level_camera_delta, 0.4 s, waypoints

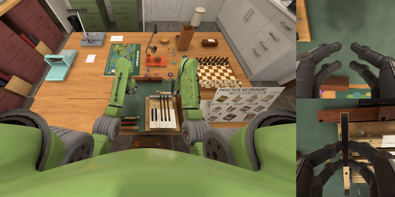R 194 615 366, -1 100 3, -2 3 -100, 4, tips 18 -10 146, 18 10 146, -18 10 146, -18 -10 146. L -128 630 378, 0 100 0, -100 0 -1, 14, tips 18 15 147, 18 -15 147, -18 -15 147, -18 15 147. Base. Head 0 63. Camera 1559, 0 89 45, 100 0 0

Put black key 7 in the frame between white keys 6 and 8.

R467501456500563502496t500515492i500476487m500477487r500523488 L500500500500500500501t500500500i500500500m500500500r500500500 B500500500 E500499
